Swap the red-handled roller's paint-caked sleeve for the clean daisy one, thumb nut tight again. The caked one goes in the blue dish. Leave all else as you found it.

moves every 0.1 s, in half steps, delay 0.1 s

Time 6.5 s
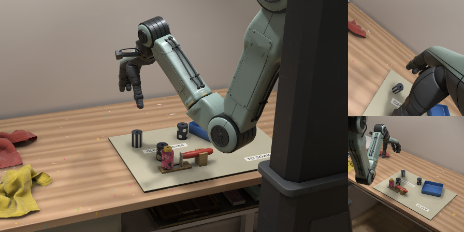C525 R473671654500600500459500591115t519487648i527625649m505626650r484626645e542662580

hold
B496500500
B485500500
B471500500
B459500500
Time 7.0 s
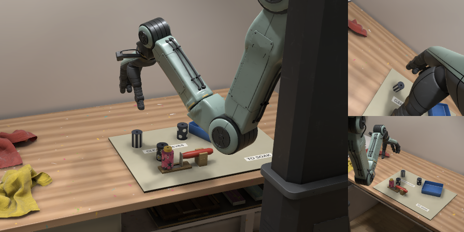C525 R476672647500600499459501591115t519487648i527625649m505626650r484626645e545662575

B453500500
B453500500
B459500500
B470500500
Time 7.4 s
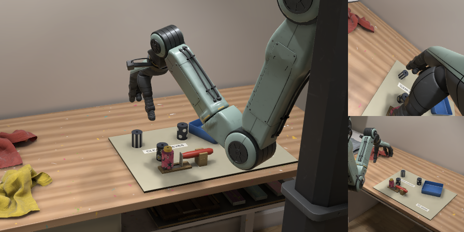C525 R484671629500600500459499591115t519487648i527625649m505626650r484626645e553662556

B483500500
hold
hold
hold
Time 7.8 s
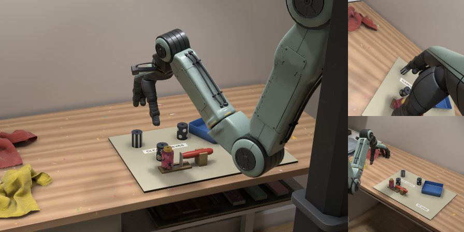C525 R486671626500600500459500591115t519487648i527625649m505626650r484626645e555663552

hold
hold
hold
Rr500498500
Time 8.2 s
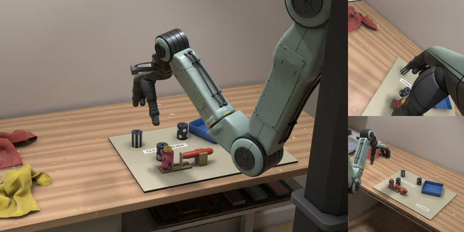C525 R486671626500600500459500591115t519487648i527625649m505626650r484626645e555662552

Ri502500500m501500500r500477500
Ri503500500m502500500r501439484
Rm503500500r502429448
Rr502454439
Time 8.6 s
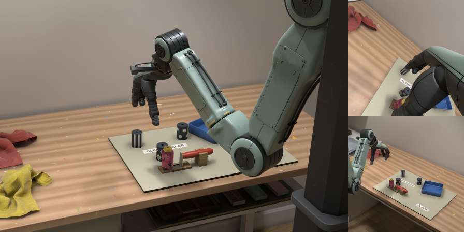C525 R486671626500600500459500591115t519487648i530625649m507626650r485562624e555662552

Rr502487456
Rr501499484
Rr501500495
R501500502t500502501i500496501m500498500
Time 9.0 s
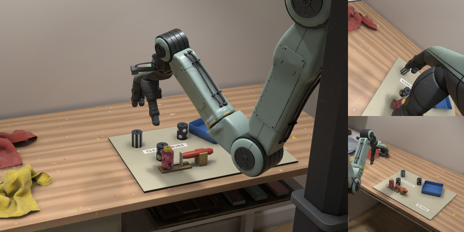C525 R486671626500600500459500591115t519487647i530625649m508626650r487548581e555662552

R507500508500506500500t500505501i500492501m500495500r500500499
R514502517500514500500t500508501i500490500m500492500
R517504523500522500500t500510501i501490500m500490500
R519504526500528500500t500509501i501491500m500489500
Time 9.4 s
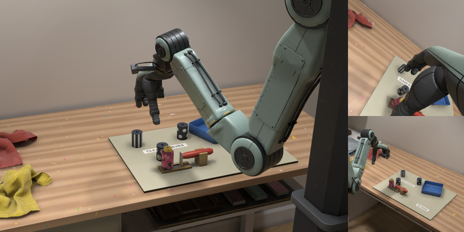C525 R488672629500600500469500595102t519494648i530613650m508617650r487548580e554662553

R519504526500532500500t500506500i500490500m500489500
R518506524500532500500t500504498i500490500m500490500
R514510520502532499500t500503498i500489500m500490500
R513512515502530499500t500506500i500489500m500490500
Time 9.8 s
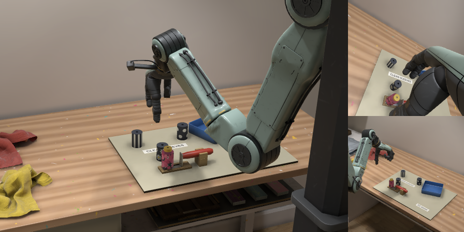C525 R492673635500600500492500600080t520503649i531600650m508603650r487548580e552661555

R508510509500524500500t500509500i500495500m500489500
R501506504500516500500t500511500i500496500m500495500
R498502501502508499500t500511500i500497500m500495500
Rt500499500i500499500m500499500
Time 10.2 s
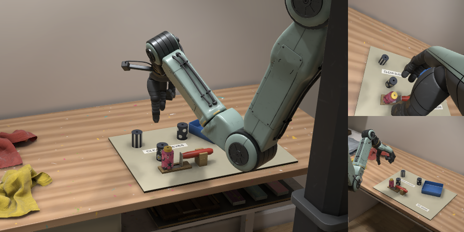C525 R493675636500600500506500600059t520515649i531593650m508594650r487548580e551661555

R502500499500500500500t500508499i500494499m500493499r500500499
Rt500501500i500499500m500499500r500501500
Rt500505500r500500501
R503500503500502500500t500506500i500499500m500498500r499500500
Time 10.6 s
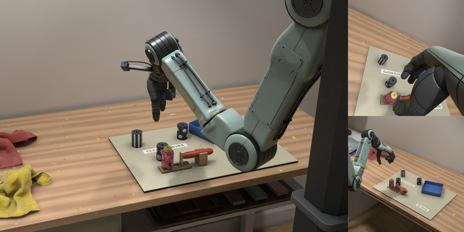C525 R493675636500600500506500600053t520518649i531590650m508591650r487549580e551661555

R508506509500508500500t501519498i499492499m500492498r500500497
R512512516500518500500t500501500i500501500m500501500r500500499
R515516521500526500500r500500501
R517518520500532500500r500500502
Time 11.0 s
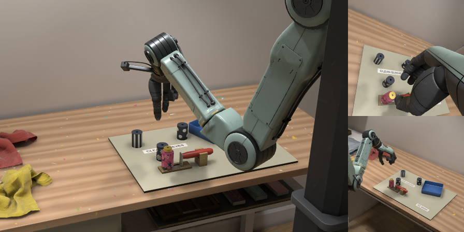C525 R496678639500600500521500598048t520523648i531590650m508591650r486548579e550661557

R516522518500534500500
R514524517500534500500
R513526515500534500500
R512528514500534500500
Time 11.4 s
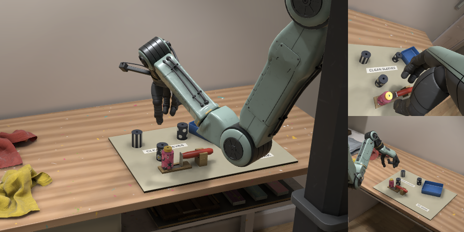C525 R499682643499600500543500590050t520522649i531591650m508591650r486549580e548659559

R509530511500534497500
R508530509500534497500
R505532506500534500500
R504532507500534500500
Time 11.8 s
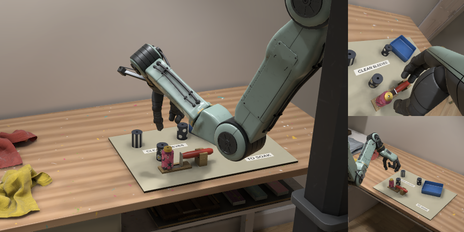C525 R501690645500600500568500573050t520521649i531591650m508591650r486549580e544657562

R504532505500534500500
R503530503500534500500
R501530502500534500500
R500526500500532500500
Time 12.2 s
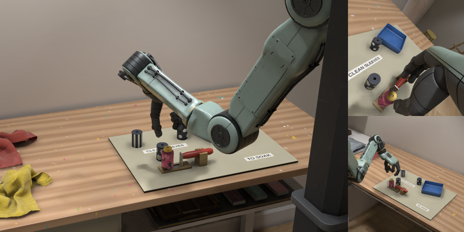C525 R501696646500600500583500556050t520521649i531591650m508591650r486549580e540654567

R500516500500524500500
R500506500500516500500
R500502500500508500500
hold
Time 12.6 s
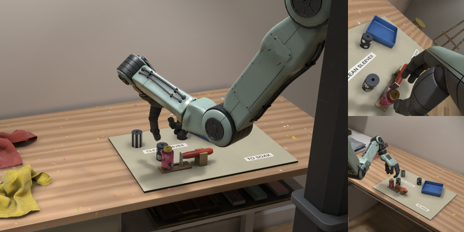C525 R501699646500600500590500544050t520521649i531591650m508591650r486549580e538652569

hold
R500506500500504500500t500501500i500499500
R501514502500510500500t500505500i500496500m500496500
R501524502500514500500i500495500m500495500
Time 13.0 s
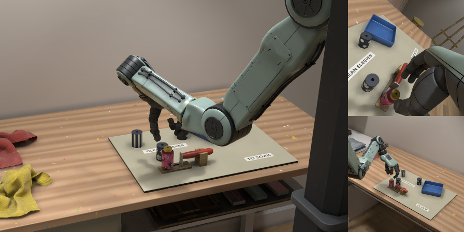C525 R501700646500600500591500540048t520523649i531590650m508590650r486549580e537651570

R498530501500518500500t500505500i500495500m500495500
R500530500500520500500t500504500i500495500m500495500
R500526500498520501500t500503500i500495500m500495500
R500522500498516501500t500504500i500495500m500495500
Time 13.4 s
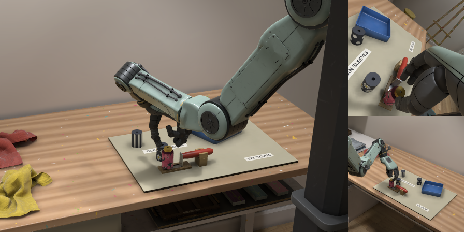C525 R501707646500600500596500527035t520529649i531583650m508583650r486549580e535649573

R500516500500512500500t500504500i500495500m500495500
R500508500t500504500i500495500m500495500
R500504500500504500500t500504500i500495500m500495500
R500504500t499504500i500495500m500495500
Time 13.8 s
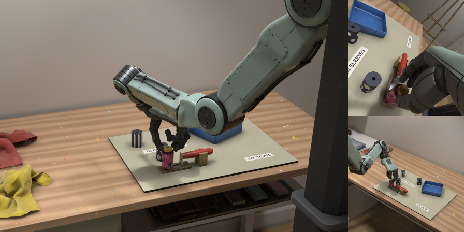C525 R501709646500600500598500520024t520533649i531576650m508577650r486549580e533647575

Rt499504500i500495500m500495500
Rt500505500i500495500m500495500
Rt500499500i500495500m500501500
R500500500500498500500t500506499i499497499m500497499
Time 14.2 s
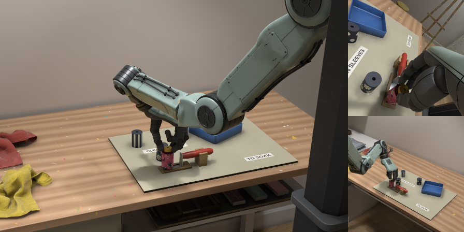C525 R501709646500600500598500520019t519535649i531572651m508574650r486549580e533647575

R500502500500496500500t501516495i499494497m500492496r500500497
R499502498500486500500t502521494i498492497m499490496r500500496
R500500500500474500500
R502498499500462500500t501520494i498491497m499490496r500500497
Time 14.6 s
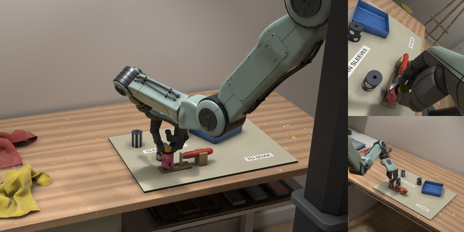C525 R501710646500600500595500531016t521537649i531571650m507573650r486549576e535649572

R502500499500456500500t500519495r500500497
R500500500501462502500m500492497r500500497
R500500500501474502500t497521493i498489496m501491496r500501497
R501500502502486499500t495523492i498487496m501490496r500501497
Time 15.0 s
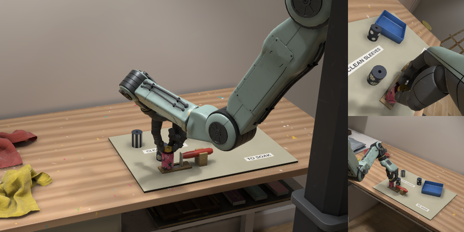C525 R501709646499600500584501555015t525538649i530572650m507572649r486549572e541655566

Rt495526490i498486495m500489495r500501497
Rt494526490r500501497
Rt493526490i498487495
R500500500500498500500r500501498
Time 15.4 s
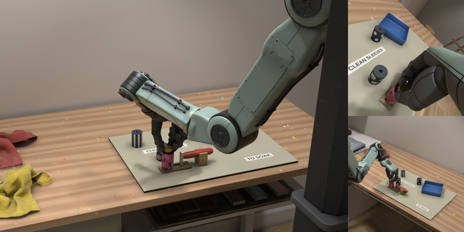C525 R501710646500600500582500557014t525538649i531571650m507572649r486550569e541655566

R500500500498488501500
R500500500498476501500
R500500500500474500500t492525490r500501500
R500500500502480499500
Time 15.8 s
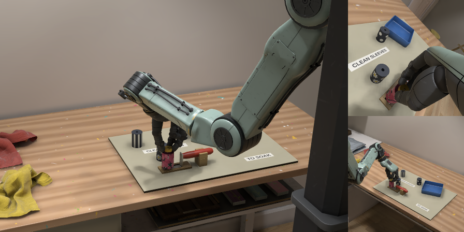C525 R501709646500600500574500567014t525538649i531571650m507572649r486551568e544657563

R500500500501488502500t491525490
hold
R501500502500498500500
Rt490525491i498488496
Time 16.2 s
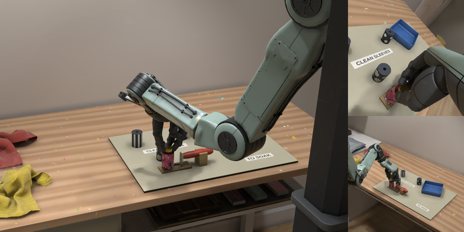C525 R501709646500600500571500570014t524538648i530570650m507572649r486552568e545657562

R500500500500496500500
R500500500500488500500
R500500500500474500500
R503500500500452500500i499492497m500487495
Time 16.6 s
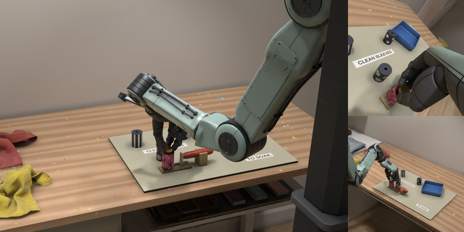C525 R501709646500600500564500577014t514537648i530567649m508574650r486552568e547659560

R504500499500434500500
R504500499500428500500t503526491i499495498m500485494
R506500500501426502500
R506502500500430503500t504526491
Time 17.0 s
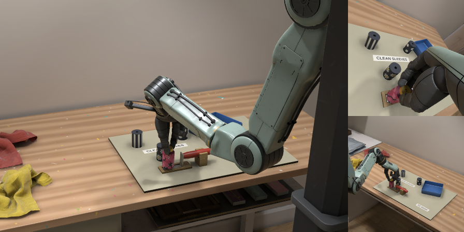C525 R501709646500600500517500599014t513537648i531567649m509574650r486552568e558663552

R506502500498434501500
R504502502500436500500
R504502502501440502500t504526491
R506500500501442502500
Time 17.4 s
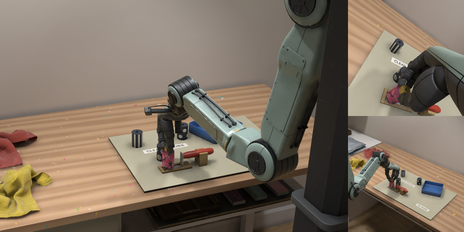C525 R501709646500600500470500595014t515538648i531568649m509575650r486552568e564665549

R506500500500440500500
R504502502498440501500
R503502503498442501500t503525491i498492497m498484493
R501502502500440500500
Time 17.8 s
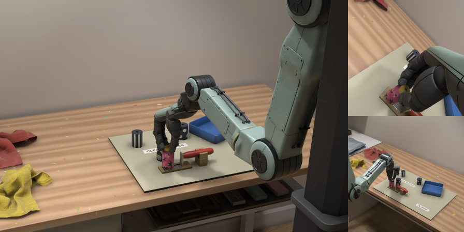C525 R501709646500600500431500573014t516538648i531568649m508575650r486552568e566664552

R503500500500438500500
R503500500498434501500
R501502502498430501500
R501500502499428498500t504524492i498491497m500483493
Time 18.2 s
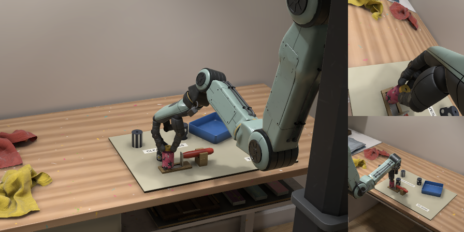C525 R501709646500600501405499531014t517538648i531568649m507575650r486552568e564662561

R501500502499426498500
R500500503497424500500
R498500501497422500500
R500500500498422501500
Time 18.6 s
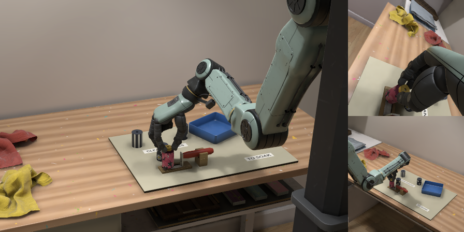C525 R502709646500600501403500475014t520537648i531569649m508574650r486552568e560655578

R499500498500422500500
R497500500499422498500
R497500500499422498500
R500500500499424498500
